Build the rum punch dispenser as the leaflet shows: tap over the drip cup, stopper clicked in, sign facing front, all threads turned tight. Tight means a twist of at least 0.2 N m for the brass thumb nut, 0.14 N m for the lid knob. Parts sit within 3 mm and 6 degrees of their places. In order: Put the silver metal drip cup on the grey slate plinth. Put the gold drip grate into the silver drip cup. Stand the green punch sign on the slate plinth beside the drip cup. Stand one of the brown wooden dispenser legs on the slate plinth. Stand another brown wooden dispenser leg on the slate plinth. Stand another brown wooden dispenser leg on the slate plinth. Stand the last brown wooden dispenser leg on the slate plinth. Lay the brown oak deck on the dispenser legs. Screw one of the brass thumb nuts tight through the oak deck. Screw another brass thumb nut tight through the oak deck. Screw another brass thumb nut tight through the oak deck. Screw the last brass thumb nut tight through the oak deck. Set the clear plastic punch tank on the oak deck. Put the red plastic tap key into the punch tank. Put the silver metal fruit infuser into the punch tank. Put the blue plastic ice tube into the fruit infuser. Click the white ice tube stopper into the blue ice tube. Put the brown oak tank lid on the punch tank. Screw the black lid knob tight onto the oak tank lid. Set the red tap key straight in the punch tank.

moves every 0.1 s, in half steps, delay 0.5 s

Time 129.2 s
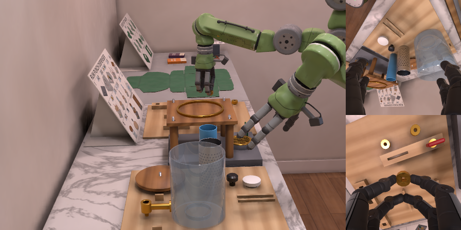C520 R524635689499600500493500400019t519483645i518518646m482505641r482495641e598586671 L553611524460582540429500429126t518574646i518426647m482426647r482574646e634589544

R478466388500412500500
R478470388498412500500
R478472388498412500500
R478476388498410500500
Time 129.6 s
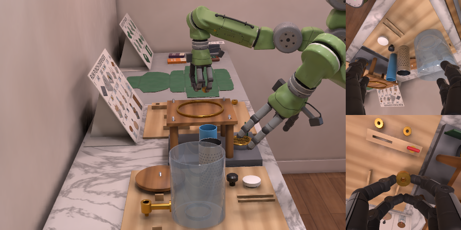C520 R519628669500600499547500412019t519483645i518518646m482505641r482495641e594582663 L553611524460582540429500429126t518574646i518426647m482426647r482574646e634589544

R478480386498410502500
R476482386498410502500
R478486390500412502500
R478490394498416502500
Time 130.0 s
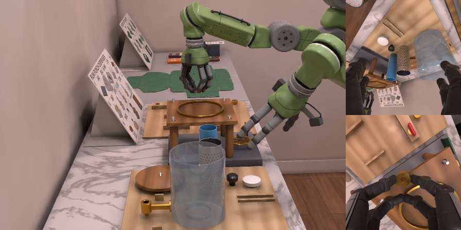C520 R514621644500600500592499460019t519483645i518518646m482505641r482495641e588579653 L553611524460582540429500429126t518574646i518426647m482426647r482574646e634589544

R482496406498424502500
R485498420498434502500
R487500438498448502500
R489500452498462502500
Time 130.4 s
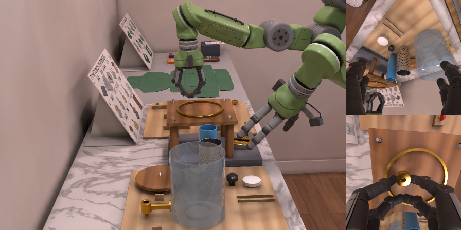C520 R507618617501600500594499534019t519483645i518518646m482505641r482495641e579576641 L553612524460582540429500429126t518574646i518426647m482426647r482574646e634589544

R495502470498474502500
R498500484498484502500
hold
R502498502500498502500
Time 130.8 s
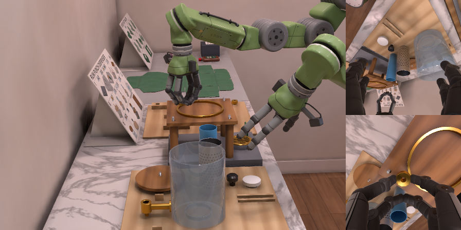C520 R504618601501600500572499569019t519483645i518518646m482505641r482495641e573573631 L553612524460582540429500429126t518574646i518426647m482426647r482574646e634589544

hold
hold
hold
hold
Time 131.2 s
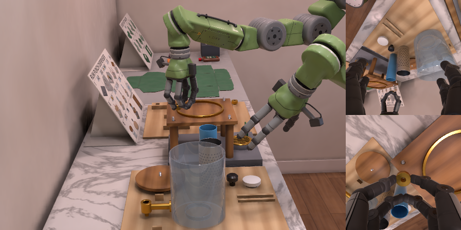C520 R503618596501600500562500579019t519483645i518518646m482505641r482495641e571572628 L553612524460582540429500429126t518574646i518426647m482426647r482574646e634589544

R504498506
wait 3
R496502508
R490508512
R486514516
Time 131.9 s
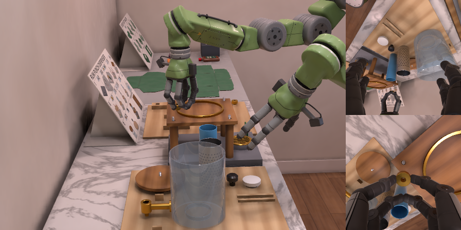C520 R503618597500600500562500579019t519483645i518518646m482505641r482495641e571573629 L553612524460582540429500429126t518574646i518426647m482426647r482574646e634589544

R486520516
R492520512500500502500
R498514508
R502512504
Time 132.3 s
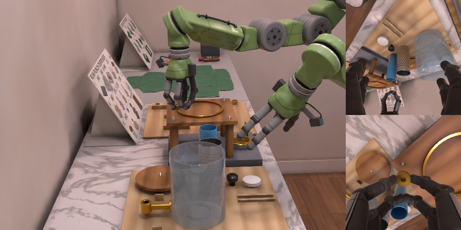C520 R502619598500600500562500579019t519483645i518518646m482505641r482495641e571573629 L553612524460582540429500429126t518574646i518426647m482426647r482574646e634589544

R504510502
R504510502
R502508502
R502508502
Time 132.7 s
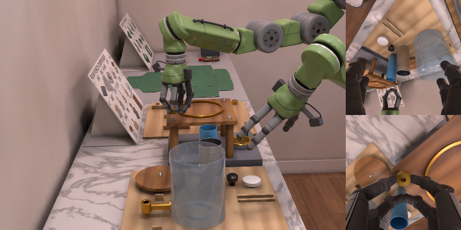C520 R499624600500600500562500579019t519483645i518518646m482505641r482495641e570575630 L553612524460582540429500429126t518574646i518426647m482426647r482574646e634589544

R502508502
hold
R504500502
hold
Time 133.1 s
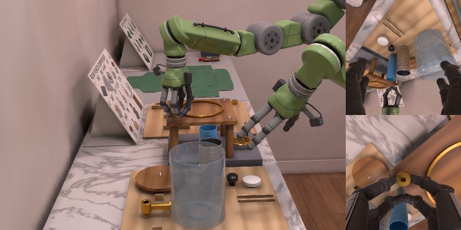C520 R499626600500600500562500579019t519483645i518518646m482505641r482495641e570576630 L553611524460582540429500429126t518574646i518426647m482426647r482574646e634589544

hold
R502500502500516500500
R500500500500534500500
R496500496500556500500
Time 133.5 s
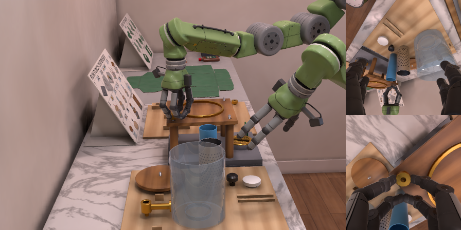C520 R499627600499600500562500579019t519483645i518518646m482505641r482495641e570577630 L553611524460582540429500429126t518574646i518426647m482426647r482574646e634589544

R492500496500576500500
R490500496498594500500
R488500498498606500500
R486500502498612500500
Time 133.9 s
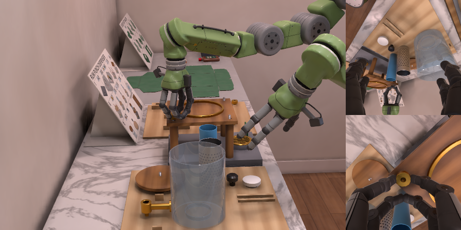C520 R499627599499600500571500571019t519483645i518518645m482505641r482495641e570576630 L553612524460582540429500429126t518574646i518426647m482426647r482574646e634589544

R484500506500612500500
R486500508500612500500e484470500
R488500512498612500500e484482504
R490500516498612500500
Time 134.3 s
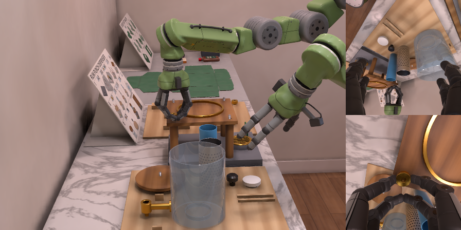C520 R496627598499600500599501512019t519483645i518518645m482505641r482495641e567570629 L553612524460582540429500429126t518574646i518426647m482426647r482574646e634589544

R492500518500612500500
R496500520500612500500
R500500520498612500500
R504500520498612500500
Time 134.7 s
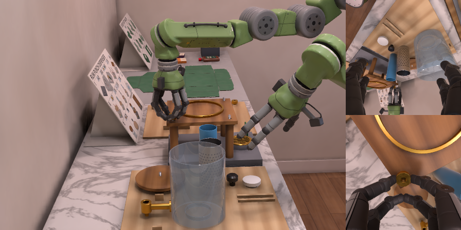C520 R492627599500600500576500435019t519483645i518518645m482505641r482495641e564563629 L553612524460582540429500429126t518574646i518426647m482426647r482574646e634589544

R508500520500612500500
R512500518500612500500
R514500518500612500500
R516500514500612500500
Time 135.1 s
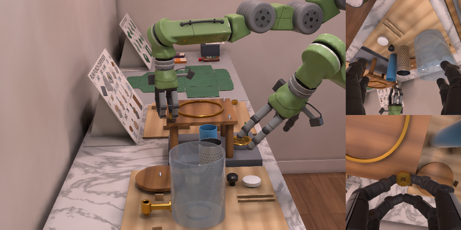C520 R490627603500600500503500400019t519483645i518518646m482505641r482495641e563557630 L553611524460582540429500429126t518574646i518426647m482426647r482574646e634589544

R518500512500612500500
R520500508500612500500
R522500504500612500500
R522500500500612500500
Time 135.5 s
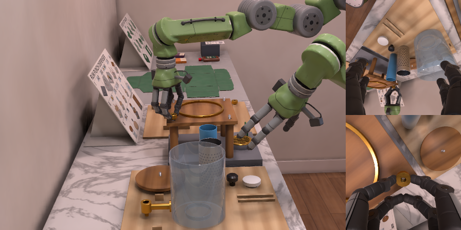C520 R492627606500600500428500431019t519483645i518518646m482505641r482495641e565558633 L553611524460582540429500429126t518574646i518426647m482426647r482574646e634589544

R520500498500612500500
R518500494500612500500
R516500490500612500500
R514500488500614498500
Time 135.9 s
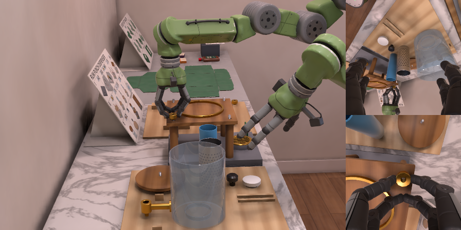C520 R496627607500600500401500517019t519483645i518518646m482505641r482495641e569561634 L553611524460582540429500429126t518574646i518426647m482426647r482574646e634589544

R512500486498610498500
R508500488500594500500
R504500492500572500500
R504500496500540500500
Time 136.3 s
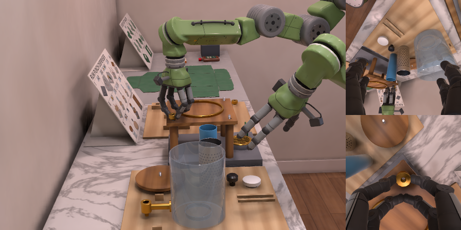C520 R499628605499600500438499578019t519483645i518518646m482505641r482495641e572563634 L553611524460582540429500429126t518574646i518426647m482426647r482574646e634589544

R504500500500514500500
hold
hold
R504500504500498500500t500516494i500476490m500488494r500513494e496508500
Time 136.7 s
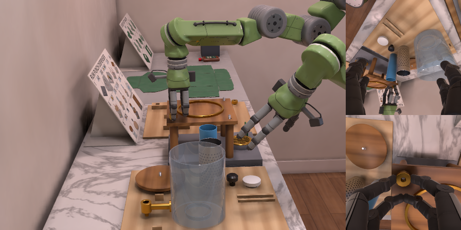C520 R500628602500600500502500600019t519483645i518518646m482505641r482495641e572563632 L553612524460582540429500429126t518574646i518426647m482426647r482574646e634589544

R504500504500494500500t500506498i500491497m500496498r500504498e496516500 Le496500498
R502500504500490500500t500499500i500501500m500501500r500499500
R502500506500482500500t500499500i500501500m500501500r500499500
R502500510500462500500t500498500i500501500m500501500r500499500
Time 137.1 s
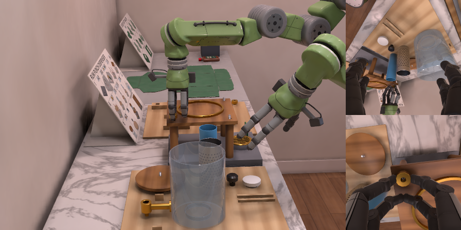C520 R500628602500600500508500600019t519483645i518518646m482505641r482495641e572563632 L553611524460582540429500429126t518574646i518426647m482426647r482574646e634589544

R498500512500440500500t500498500i500502500m500502500r500498500
R494498514500414500500t500497500i500503500m500503500r500497500
R490498514500394500500
R488498512500386500500m500506501r500494501
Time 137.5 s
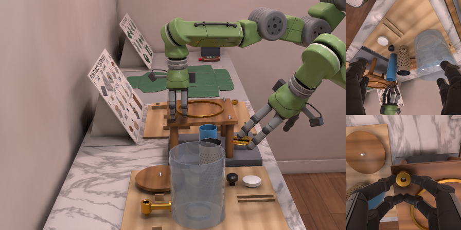C520 R500628602499600500500500600023t519481646i518520646m482507642r482493642e572565632 L553611524460582540429500429126t518574646i518426647m482426647r482574646e634589544

R488498506500384500500m500510503r500491503
R490498500500382500500m500511504r500490504
R490498496498382500500m500509503r500491503
R494498494498384500500t500499501i500500501r500494502
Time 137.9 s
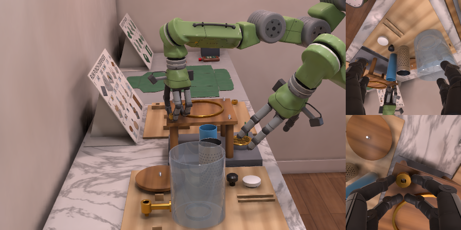C520 R499628605500600500444500583029t519478646i518522646m482509642r482490642e571568633 L553612524460582540429500429126t518574646i518426647m482426647r482574646e634589544

R498500494500384502500m500503501
R502500494500384502500
R504500496500384500500
R506498498500384500500
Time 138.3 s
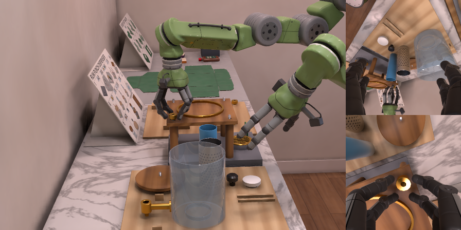C520 R495628604500600500400500500030t519477646i518523646m482521646r482479646e568569633 L553612524460582540429500429126t518574646i518426647m482426647r482574646e634589544

R506498500500382500500m500501500r500499500
R504500502500382500500
R502498502500384500500
R504498502500384500500
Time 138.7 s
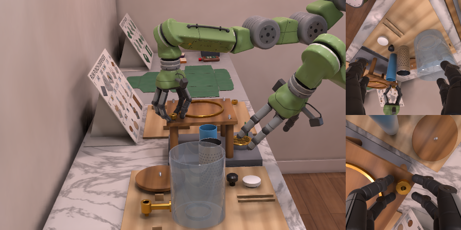C520 R495628603500600500427500432031t519476647i518523647m482523646r482477646e567572631 L553611524460582540429500429126t518574646i518426647m482426647r482574646e634589544

R504498502500384502500
R504500504500384502500
R504500504500384500500
R504500504500382500500
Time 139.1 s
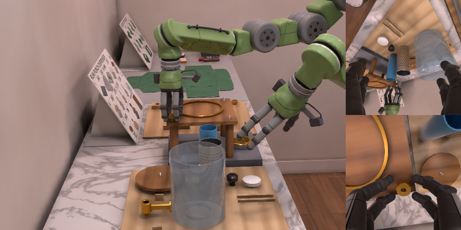C520 R495628603500600500505500400031t519476647i518523647m482524646r482477646e567574631 L553612524460582540429500429126t518574646i518426647m482426647r482574646e634589544

R502498502500384500500
R502498502500384500500
R504498502500384500500
R504498502500384500500
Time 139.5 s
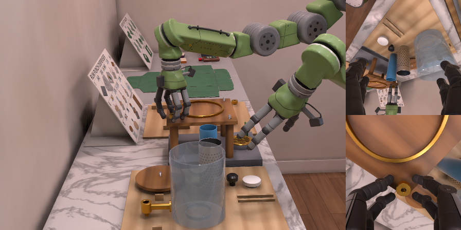C520 R495628603500600500579500439031t519476647i518523647m482524646r482476646e567577631 L553611524460582540429500429126t518574646i518426647m482426647r482574646e634589544

R504498502500388502500
R504498502498408502500
R504500504500434500500
R502498504500464500500
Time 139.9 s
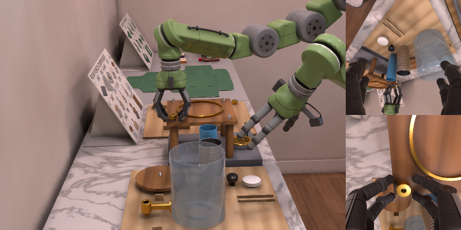C520 R495628603500600500598500521031t519476647i518523647m482524646r482476646e566578631 L553612524460582540429500429126t518574646i518426647m482426647r482574646e634589544

hold
hold
hold
Rt500506500i500494500m500495500r500504500
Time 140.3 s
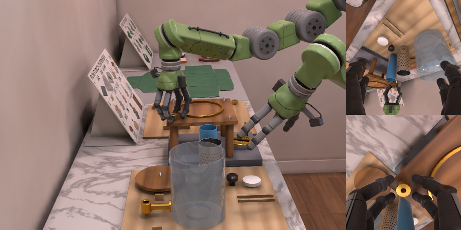C520 R495628603500600500563500578031t519476647i518523647m482524646r482476646e566580631 L553611524460582540429500429126t518574646i518426647m482426647r482574646e634589544

R504498502500502500500
Rt500506499i500494499r500504500
R504498504500502500500t500506499i500494499m500495500r500504500
R504498504500504500500t500505500i500494500m500495500r500504500
Rt500504500r500504500
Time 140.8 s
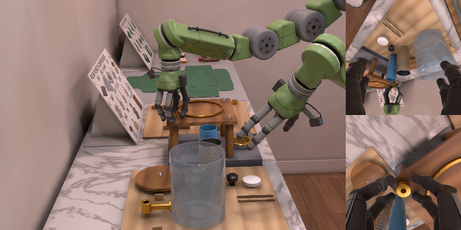C520 R495629603500600500558500581029t519478647i518522647m482523646r482477646e566580631 L553612524460582540429500429126t518574646i518426647m482426647r482574646e634589544

R502498502500502500500t500504500i500496500m500495500r500504500
R502498502500502500500t500505500i500495500m500495500r500504500
R504498502500502500500i500495500m500495500r500504500
R504498502500504500500t500504500i500495500m500495500r500504500
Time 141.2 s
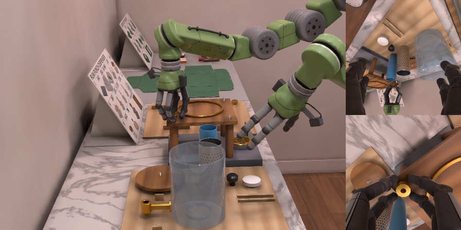C520 R495629603500600500560500580013t519486646i518515646m482517646r482482646e566580631 L553612524460582540429500429126t518574646i518426647m482426647r482574646e634589544

R504498504500508500500t500504500i500495500m500495500r500505500
R504498504500514500500t500504500i500496500m500495500r500505500
R504498502500530500500m500495500r500505500
R504498502500552500500t500501500m500500499r500505500
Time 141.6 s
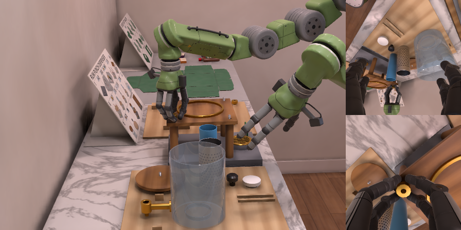C520 R495629603500600500561500579002t519491646i518509647m482511647r482487646e566579631 L553612524460582540429500429126t518574646i518426647m482426647r482574646e634589544

R504498504500580500500t500506497i500491496m500492496r500506497
R504498504500604500500t500516492i500477487m500477488r500520489
R502498502500616502500t500525485i500465476m500465477r500531479
R502496502500618502500t500528482i500462472m500463474r500534475
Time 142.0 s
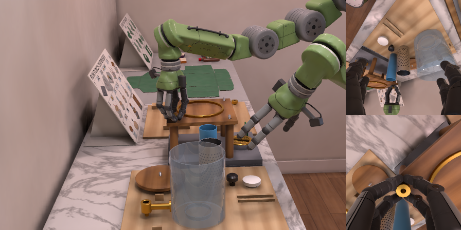C520 R495629603500600500571500571000t519493647i518507648m482508647r482491647e566579631 L553612524460582540429500429126t518574646i518426647m482426647r482574646e634589544

R504496502498618500500r500534476
R504496502498618500500
R502496502500618500500e498486500
R502496502500618500500m500466475
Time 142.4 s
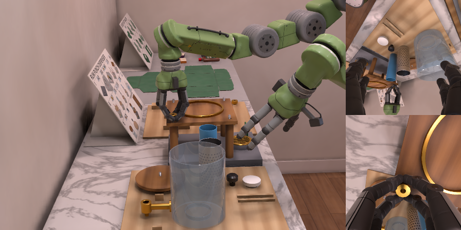C520 R495629603500600500600500497000t519495646i518505646m482505646r482495645e567578631 L553612524460582540429500429126t518574646i518426647m482426647r482574646e634589544

R504496504500618500500r500531478
R504496504498618500500
R504496504500618500500
R504496504500618500500e496482500
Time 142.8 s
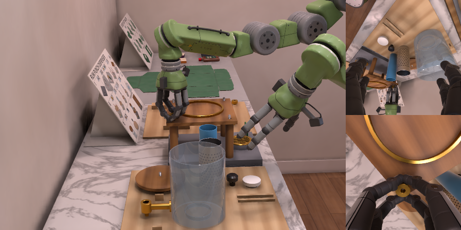C520 R495629603500600500570500428000t519495646i518504646m482503645r482497644e567575631 L553612524460582540429500429126t518574646i518426647m482426647r482574646e634589544

R504496502500618500500
R504496504498618500500
R504496502498618500500e500488500
R504496502500616500500e498494498
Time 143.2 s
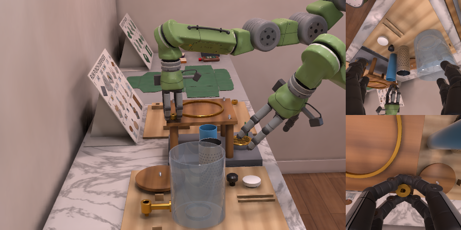C520 R495629603500600500490500401000t520496646i518504646m482504646r482497644e567572631 L553612524460582540429500429126t518574646i518426647m482426647r482574646e634589544

R504496502500616500500e498498498
R502496502500618500500e498496500
R502496504500620500500m500464473e498500500
R504496504500618500500
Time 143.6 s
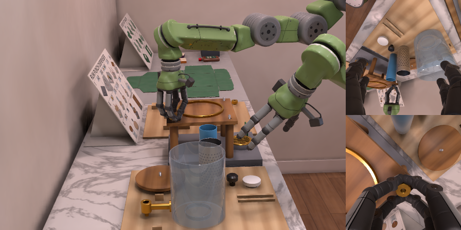C520 R495629603500600500417500444000t520496646i518504646m482505646r482498643e568569632 L553612524460582540429500429126t518574646i518426647m482426647r482574646e634589544

R504496502500618500500
R502496502500618500500
R504496502498618500500
R504496504500614502500r500529479
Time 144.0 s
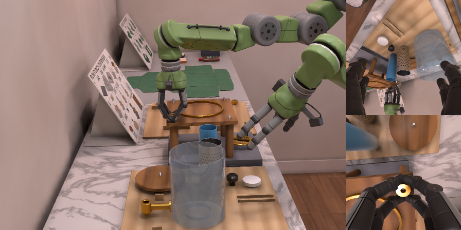C520 R495629603500600500404500528000t520495646i518504646m482505646r482498643e567569631 L553612524460582540429500429126t518574646i518426647m482426647r482574646e634589544

R504496504500596500500
R504496502500572500500
R502496502500540500500
R504496502500514500500
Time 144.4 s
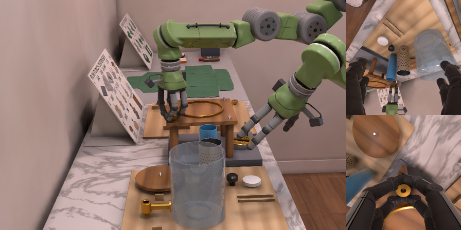C520 R495629603500600500459500591000t520496646i518504646m482505646r482499643e567563631 L553612524460582540429500429126t518574646i518426647m482426647r482574646e634589544

hold
hold
hold
Rr500529480
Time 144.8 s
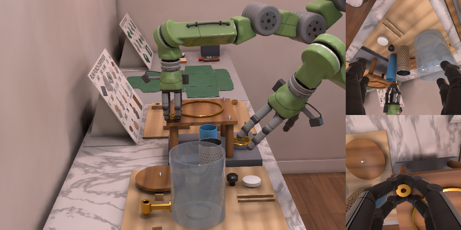C520 R495629603500600500512500599000t520496646i518504646m482507647r482498643e567561631 L553612524460582540429500429126t518574646i518426647m482426647r482574646e634589544

hold
R504494502
Re500552502
Re500554502
R504494504
hold
R504496504500498502500t498523485i500466476m500466476r500525483e498506500
R504496502500494502500t499510493i500483489m500481488r500511494
R506496502500482500500t499494499i500504498m500503498r500492502
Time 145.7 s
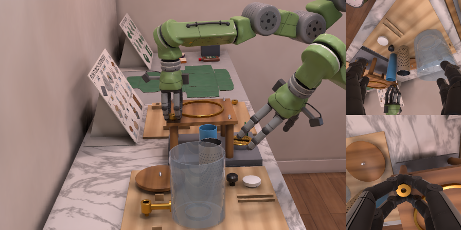C520 R495629603500600500513500599000t520496646i518505646m482507647r482499643e567561631 L553612524460582540429500429126t518574646i518426647m482426647r482574646e634589544

R504494502500462500500t499489501i500512500m500510500r500485504
R504496504500434500500m500511501
R504498504500406500500i500510501m500512502r500487502
R504502504500390500500i500504501m500505501r500495501
R502500502500384500500t500499500m500501500
